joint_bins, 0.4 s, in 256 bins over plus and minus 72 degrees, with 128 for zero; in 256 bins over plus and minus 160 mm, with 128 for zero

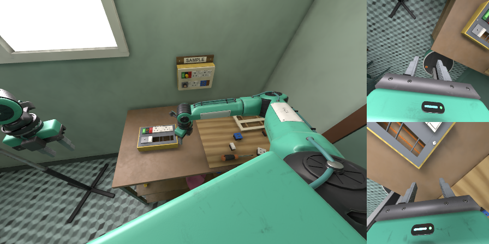R joints 66 48 -88 114 69 -82 35, 493 -200 107, 1 0 -100, 55 -84 0, 60. L joints 89 59 -81 119 93 -97 59, 497 278 317, 0 1 -100, -1 -100 -1, 48. Torso joints 704. Base. Head -24 49. Camera 127 -32 712, 60 -27 -75, -41 -91 0

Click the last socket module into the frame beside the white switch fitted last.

123 153 129 142 127 134 146 140 128 128 128 128 128 128 128 112 129 128 128 128 128 128
